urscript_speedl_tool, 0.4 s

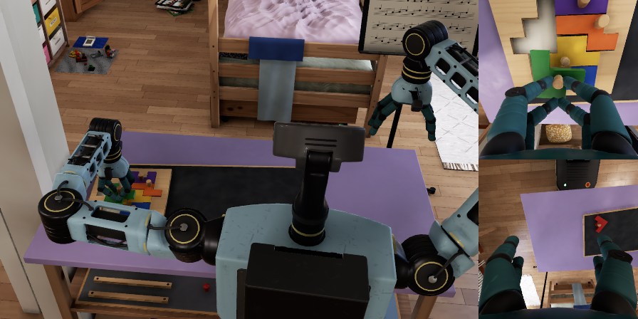R 383 685 950, 0 100 0, -99 0 15, 112, tips 19 -66 131, 19 66 131, -19 66 131, -19 -66 131. L -334 1011 1069, 1 100 1, 100 -1 -6, 10, tips 18 13 130, 19 -13 131, -19 -5 128, -19 6 128. Base. Camera 1860, 1 64 77, 100 -1 0

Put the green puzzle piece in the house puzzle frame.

speedl(in_tool([-0.001, 0.000, 0.000, 0.00, 0.00, 0.00]), a=5) # right
rq_move(0) # right
set_thumb([0.000, 0.000, 0.000]) # right
set_index([0.000, 0.000, 0.000]) # right
set_middle([0.000, 0.000, 0.000]) # right
set_ring([0.000, 0.000, 0.000]) # right
speedl(in_tool([-0.005, -0.011, 0.054, -0.02, 0.01, -0.03]), a=5) # left
rq_move(255) # left
set_thumb([0.000, 0.016, 0.009]) # left
set_index([0.000, -0.022, 0.015]) # left
set_middle([0.000, -0.022, 0.013]) # left
set_ring([0.000, 0.022, 0.013]) # left
set_base([0.000, 0.000, 0.000])
